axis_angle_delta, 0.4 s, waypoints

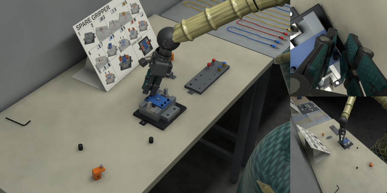R 783 -311 86, 20 21 -96, 72 -69 0, 17. Base. Camera -110 747 1164, 51 -59 -63, -75 -66 0

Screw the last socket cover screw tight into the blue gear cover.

position: -1.0 0.5 0.0; rotation: 0.00 0.01 1.00 42.0; gripper: 1.6
base: 0.0 0.0 0.0
